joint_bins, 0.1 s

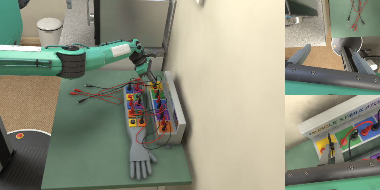R joints 85 -17 -109 48 60 -62 83, 744 198 121, 60 -1 -80, -4 -100 -2, 11. L joints 117 77 -79 137 -57 110 -113, 321 329 411, 0 0 -100, 0 -100 0, 110. Torso joints 675. Camera 731 -821 931, -3 74 -67, 99 12 10

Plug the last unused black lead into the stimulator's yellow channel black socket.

128 127 126 129 125 127 131 0 128 128 128 128 128 128 128 255 128
